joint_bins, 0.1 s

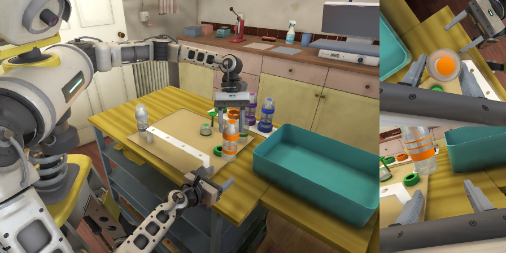R joints 18 21 -60 93 -40 -14 -111, 463 58 61, 72 67 -19, 68 -73 0, 72. L joints 84 43 -89 82 -70 71 -60, 508 142 185, -4 -48 -88, -100 8 0, 55. Torso joints 459. Base. Camera 337 -503 603, 4 85 -53, 100 -6 -2

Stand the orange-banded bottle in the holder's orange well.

128 128 128 128 128 128 128 166 129 137 128 135 125 124 140 100 128 128 128 128
